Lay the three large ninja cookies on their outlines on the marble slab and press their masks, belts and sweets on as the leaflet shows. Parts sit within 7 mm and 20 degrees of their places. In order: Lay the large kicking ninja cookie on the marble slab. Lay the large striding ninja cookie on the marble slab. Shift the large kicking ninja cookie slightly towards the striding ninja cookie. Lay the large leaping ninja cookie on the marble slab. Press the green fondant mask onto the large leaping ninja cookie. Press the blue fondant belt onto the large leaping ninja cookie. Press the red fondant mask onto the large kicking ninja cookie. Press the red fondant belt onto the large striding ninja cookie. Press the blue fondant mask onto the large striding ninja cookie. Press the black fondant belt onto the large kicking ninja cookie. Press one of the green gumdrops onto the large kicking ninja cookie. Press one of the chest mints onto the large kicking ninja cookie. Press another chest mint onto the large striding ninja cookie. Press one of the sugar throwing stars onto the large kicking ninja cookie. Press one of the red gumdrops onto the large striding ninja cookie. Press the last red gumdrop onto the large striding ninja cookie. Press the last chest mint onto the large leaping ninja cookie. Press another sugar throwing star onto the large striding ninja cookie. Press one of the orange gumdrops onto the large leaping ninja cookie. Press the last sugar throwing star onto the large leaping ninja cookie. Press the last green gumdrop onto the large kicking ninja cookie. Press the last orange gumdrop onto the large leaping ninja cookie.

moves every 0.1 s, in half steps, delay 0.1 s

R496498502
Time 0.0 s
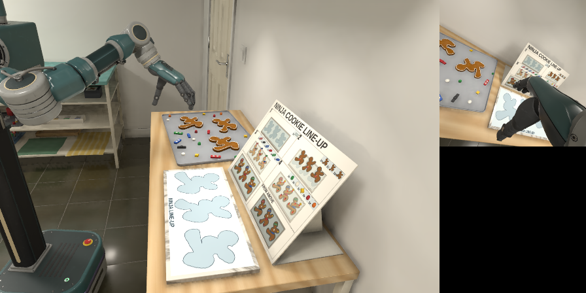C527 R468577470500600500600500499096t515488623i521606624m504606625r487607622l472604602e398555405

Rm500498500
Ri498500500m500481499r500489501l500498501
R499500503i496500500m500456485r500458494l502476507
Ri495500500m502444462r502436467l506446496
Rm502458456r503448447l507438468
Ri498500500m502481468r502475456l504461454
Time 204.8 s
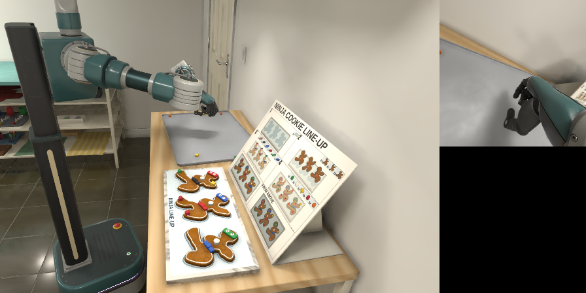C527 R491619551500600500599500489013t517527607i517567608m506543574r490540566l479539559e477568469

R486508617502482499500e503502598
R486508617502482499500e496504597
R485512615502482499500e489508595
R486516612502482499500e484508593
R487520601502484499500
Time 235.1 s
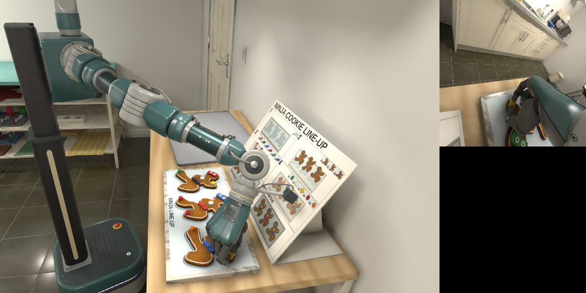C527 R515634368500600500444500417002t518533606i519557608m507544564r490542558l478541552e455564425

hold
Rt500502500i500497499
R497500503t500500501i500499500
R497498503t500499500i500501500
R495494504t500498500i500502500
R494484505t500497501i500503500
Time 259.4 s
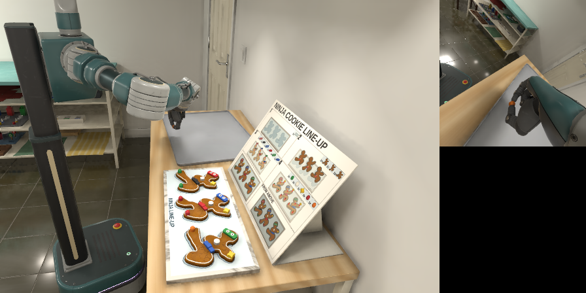C527 R461624522500600500455500589002t518534606i518557608m506544564r490542558l478541552e458560427

R519494390500538500500
R522494391498538501500
R522496391498536501500i501495497r500501499e393476440
R522496391497538499500e391484451
R521496389499538498500e394482461
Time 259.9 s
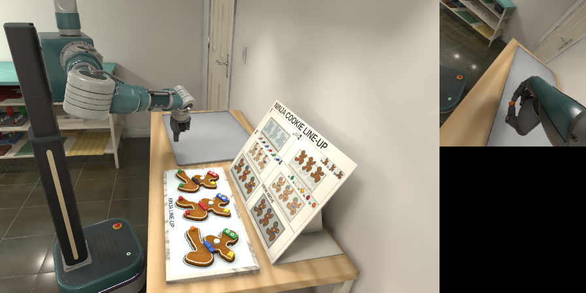C527 R467623492500600501487499599002t518534606i518557608m506544564r490542558l478541552e430552407

R521498389500538500500e403482472
R522498391498538501500
R522498391498538501500
R524498390498538501500
R523498388500538500500
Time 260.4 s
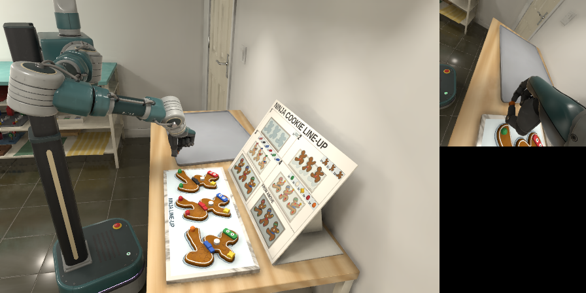C527 R472623463500600501522500598002t518534606i518557608m506544564r490542557l478541552e406548400

R524498390499538498500
R522500391497538499500
R522500391498538501500
R524500390498538501500
R524502390499538498500
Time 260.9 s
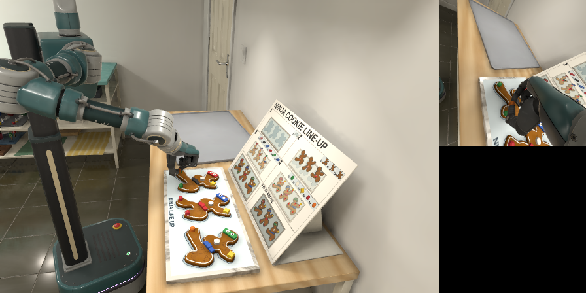C527 R478622433500600501554500584002t518534606i518557608m506544564r490542557l478541552e393547399

R524502390499538498500
R522502391498538501500
R522504391498538501500
R525504392498538501500
R525506392497538499500
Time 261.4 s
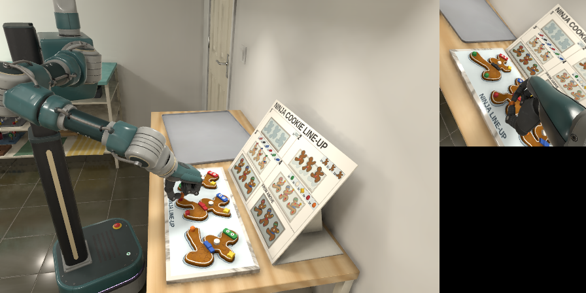C527 R484624404500600501579500561002t518534606i518557608m506544564r490542557l478541552e390549399

R524508394497538499500
R522510400499536498500
R521510407500532500500
R518514419498530501500
R517516433497526499500
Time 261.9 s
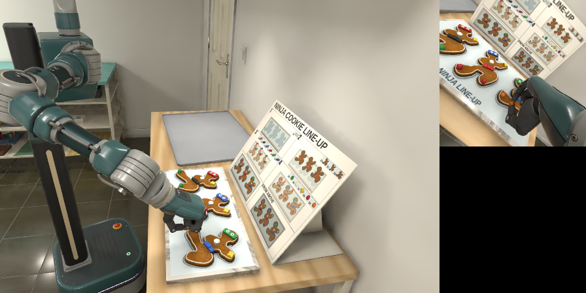C527 R489626377500600501594500533002t518534606i518557608m506544564r490542557l478541552e396553399

R512520444497520499500
R508526461498514501500
R505528478498508501500
R505524491497504499500
R501518497
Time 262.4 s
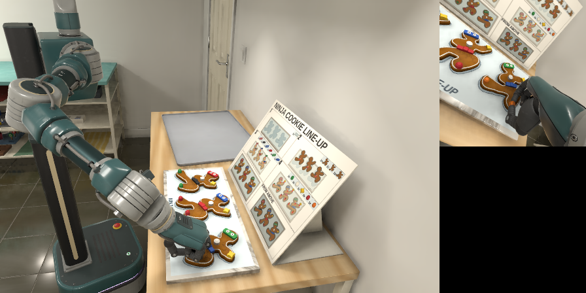C527 R492633365500600500598500520002t518534606i518557608m506544564r490542557l478541552e403557399

hold
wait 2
Rt500501500i501497499
R497500503t500501500i500499500
R497498503t500499500i500501500
R497496503t500498500i500502500
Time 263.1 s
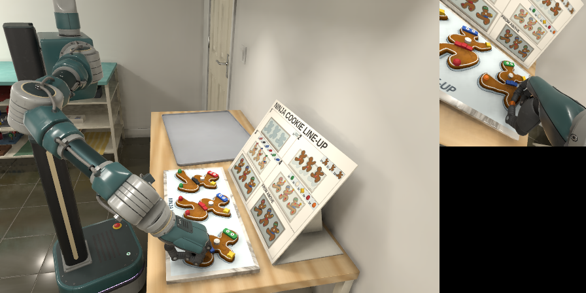C527 R492634365500600500598500520002t518534606i519557608m506544564r490542557l478541552e403559400

R498484505t500497501i500503500
R497470508t500496501i499503500
R495454518t499492500i498509500m500499504r500500502l500499502
R491442528t499488500i498514500m500500506l500499504
R486430542t498487502i498517501m500499507r500498506l500499503
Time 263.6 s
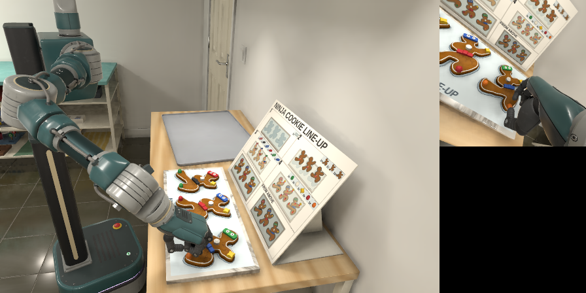C527 R491627367500600499598500520012t517526607i518564608m506543566r490542558l478540553e401555399

R482424552t497485510i498518509m500500506r500498505l501498503e463446502
R482424557t498485515i498516516r500500503l501499503e465442505
R482430557t499490513i499511513r500500502l501499503
R484444551r500500502
R487458543r500499503l500500502
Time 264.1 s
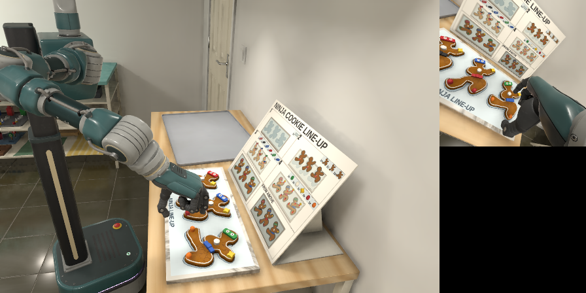C527 R487609379500600499598500519046t515506622i514590623m506543574r490541564l479539558e390541400

R490480531503500501500t500499501r500500502
R494498520r500500501
hold
R501502506m500500501
R500500504
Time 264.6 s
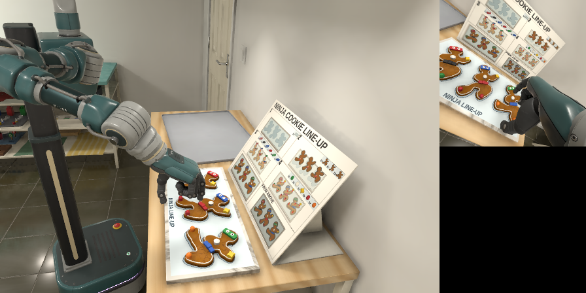C527 R485606385500600500598500519047t515505624i515590624m506543574r490541566l478539560e386536401

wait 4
R503498505
hold
R502500504
hold
hold
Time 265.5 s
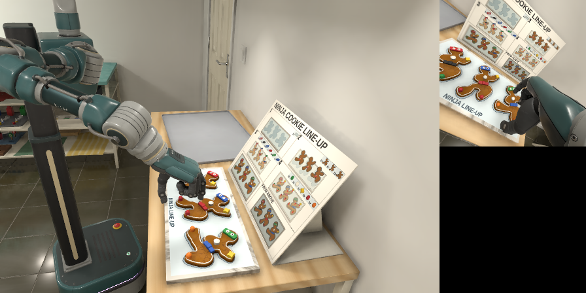C527 R486606385500600500598500520047t515505624i515590624m506543575r490541566l478539560e386536401

hold
hold
hold
hold
hold
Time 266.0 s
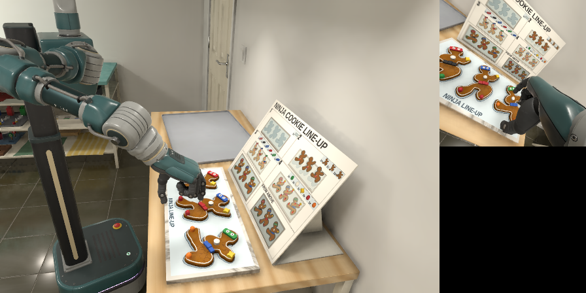C527 R486606385500600500598500520047t515505624i515590624m506543575r490541566l478539560e386536401

hold
hold
hold
hold
hold
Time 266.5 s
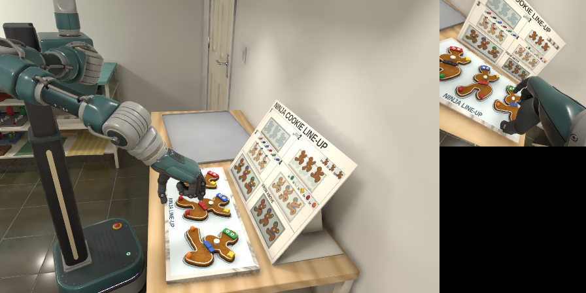C527 R486606385500600500598500520047t515505624i515590624m506543575r490541566l478539560e386536401

done
